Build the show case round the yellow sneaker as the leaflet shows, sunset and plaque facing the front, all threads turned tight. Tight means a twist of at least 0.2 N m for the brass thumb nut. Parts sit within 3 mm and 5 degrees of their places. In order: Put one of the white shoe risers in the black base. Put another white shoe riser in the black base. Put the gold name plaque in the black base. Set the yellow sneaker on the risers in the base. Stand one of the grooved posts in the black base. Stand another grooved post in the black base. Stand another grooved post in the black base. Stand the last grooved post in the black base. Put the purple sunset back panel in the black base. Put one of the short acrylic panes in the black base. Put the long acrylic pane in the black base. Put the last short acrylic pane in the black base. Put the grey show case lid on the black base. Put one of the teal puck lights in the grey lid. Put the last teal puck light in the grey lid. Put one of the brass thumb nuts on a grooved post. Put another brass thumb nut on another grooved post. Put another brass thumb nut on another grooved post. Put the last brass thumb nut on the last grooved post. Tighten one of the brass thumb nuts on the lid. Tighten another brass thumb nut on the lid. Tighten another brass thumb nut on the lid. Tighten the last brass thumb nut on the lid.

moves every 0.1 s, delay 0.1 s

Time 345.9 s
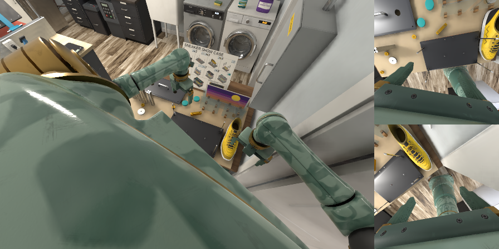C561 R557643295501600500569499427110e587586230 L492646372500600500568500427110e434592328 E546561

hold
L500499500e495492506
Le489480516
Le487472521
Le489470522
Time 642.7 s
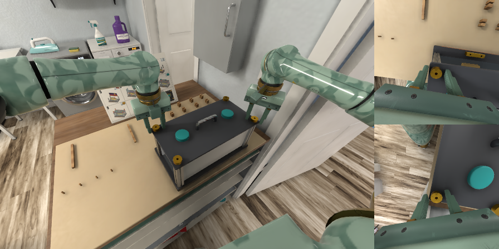C545 R562596352500600499416500554040e613553302 L470595339500600500585501553040e425527285 E480545

R500499499500509500500 L500499500500489499500
R500499499500519500500 L502500499500514499500
R500500500500531500500 L502500499501534500500e497506501
R500500500500540500500 L502500499501546499500
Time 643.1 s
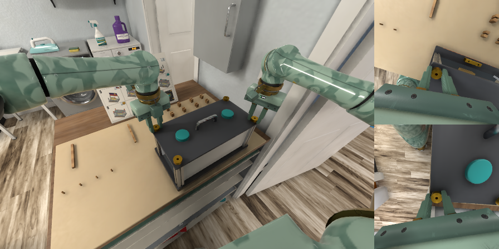C545 R562595352500600499429500570024e613552301 L470595340499600500582501557024e425526285 E480545

R500500500500544500500 L502500499500550499500
R500500500500545500500 L501500499499550500500
R500500500500545500500 L501500499499550500500
R500500500500544500500 L501500498500551500500
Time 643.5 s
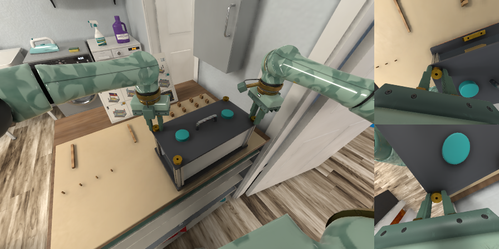C545 R562596352500600500486500599024e613550301 L470595340500600500599500488024e423531285 E480545

R500500500500539500500 L500500498500551500500
R500500499500533500500 L500500499500550500500
R500500499500525500500 L500500499500550500500
R500500499500519500500 L499500499500549500500
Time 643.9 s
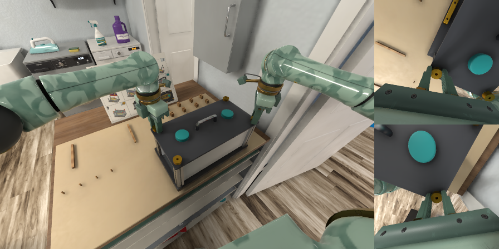C545 R562596352500600500540500592024e614549301 L471595340500600500564500424024e422537286 E480545

R500500500500516500500 L499501499500549500500
R500500500500516500500 L499501499500549500500
R500500499500516500500 L499501500500549500500
R500500499500516500500 L499501500500549500500
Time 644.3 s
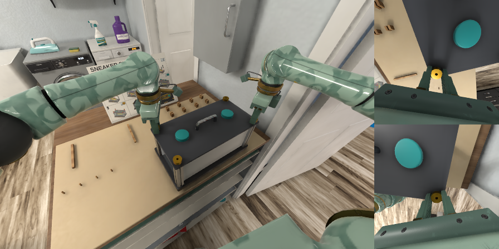C545 R562596352500600500562500578024e614549301 L471595340500600500496500400024e422543286 E480545

R500500499500515500500 L499501500500549500500
R500500499500515500500 L499501500500548500500
R500500499500516500500 L499501501500543500500
R500500499500516500500 L499501501500537500500
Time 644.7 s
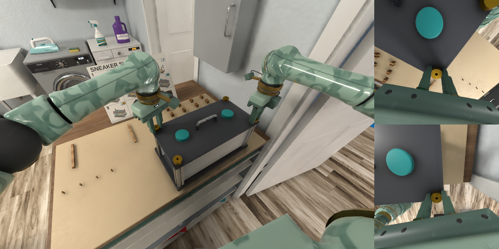C545 R562596352500600501581500559024e614548301 L471595339500600500426500433024e423549286 E480545

R500500499500516500500 L499501501501527500500
R500500499499516500500 L499501501501520500500
R500500499499515500500 L499501501501516500500
R500500499500515500500 L500501501501516500500
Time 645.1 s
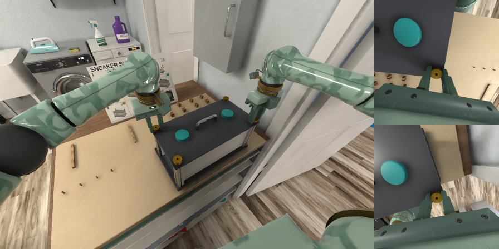C545 R562596352500600500591500540024e614548301 L470595339500600499408500460024e423551285 E480545

R500500499500516500500 L500501501501516500500
R500500499500516500500 L500501501501515500500
R500500499499516500500 L500501501501515500500
R500500499499516500500 L500501501501516500500
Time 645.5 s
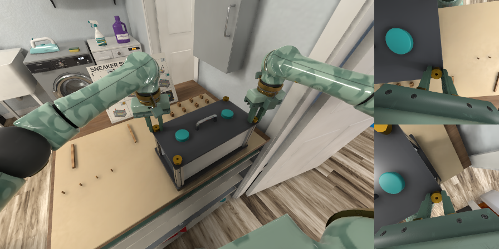C545 R562596352500600501599500515024e614547301 L470595339500600500401500486024e424553285 E480545

R500500499500516500500 L500501501500516500500
R500500499500515500500 L500501501500515500500
R500500499499512500500 L500501501501511500500
R500500499499508500500 L500501501501507500500
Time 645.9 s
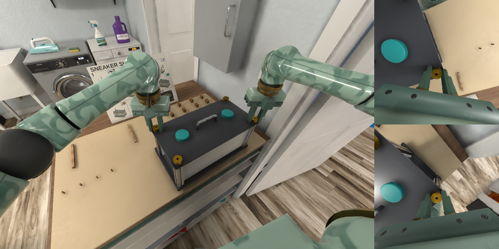C545 R562596352500600501600500496024e614547301 L470595339500600499400500506024e424554285 E480545

R500500499500506500500 L500501501500506500500
R500500500500498500500 L500500500500498500500
hold
hold
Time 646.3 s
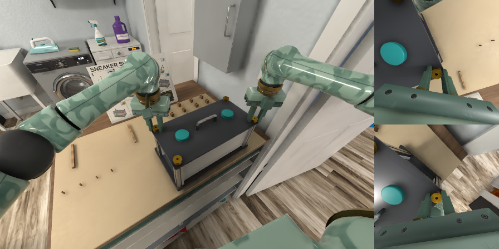C545 R562596352500600500600500493024e614547301 L470595339500600499400500508024e424554285 E480545

hold
hold
L500500500500506500500
L500500500500513500500
L500500500500516500500
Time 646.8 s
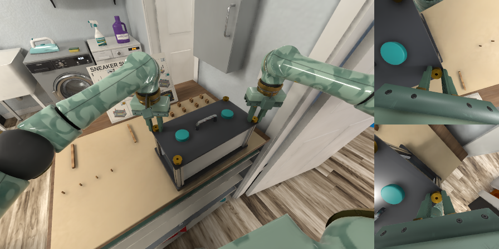C545 R562596352500600500600500493024e614547301 L470595339500600499401500511024e425554285 E480545

L500500500500516500500
L500500500500516500500
L500500500500515500500
L500500500500512500500
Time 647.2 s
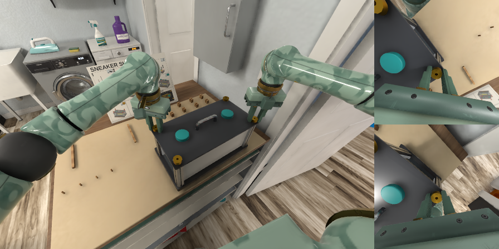C545 R562596352500600500600500493024e614547301 L470595339500600500407500536024e425556285 E480545

L501500500500508500500
L501500500500506500500
L501500500500506500500
L501500500500506500500
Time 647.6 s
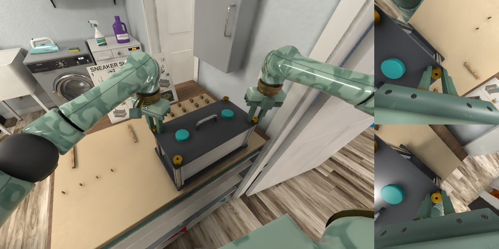C545 R562596352500600500600500494024e614547301 L470595339499600500411500546024e426556285 E480545

L501500500500506500500
L501500500500507500500
L500500500500498500500
hold
